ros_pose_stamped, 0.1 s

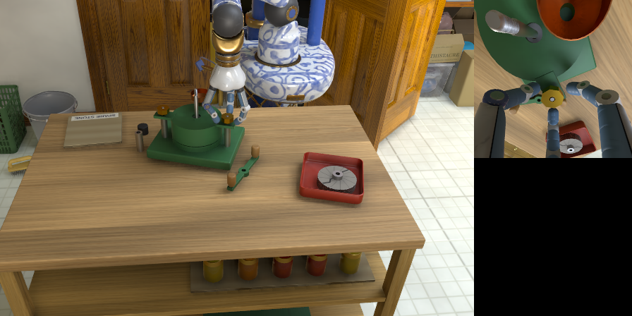R 517 -206 122, 0 1 -100, -30 95 1, 44, tips 0 -30 147, 26 16 147, -26 15 146. Base. Camera 1572 -287 761, -80 8 -59, 9 100 2
pose: {position: {x: 0.5171, y: -0.2057, z: 0.1223}, orientation: {x: -0.151, y: 0.989, z: 0.004, w: 0.001}}
gripper: {position: 0.0443}
thumb: {thumb_x: 0.0000, thumb_y: -0.0300, thumb_z: 0.1466}
index: {index_x: 0.0262, index_y: 0.0155, index_z: 0.1467}
middle: {middle_x: -0.0257, middle_y: 0.0153, middle_z: 0.1465}
base: {forward: 0.0000, left: 0.0000, turn_left: 0.000}

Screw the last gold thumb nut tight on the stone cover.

pose: {position: {x: 0.5175, y: -0.2054, z: 0.1222}, orientation: {x: -0.395, y: 0.919, z: 0.000, w: 0.002}}
gripper: {position: 0.0345}
thumb: {thumb_x: 0.0000, thumb_y: -0.0256, thumb_z: 0.1465}
index: {index_x: 0.0223, index_y: 0.0126, index_z: 0.1467}
middle: {middle_x: -0.0223, middle_y: 0.0128, middle_z: 0.1465}
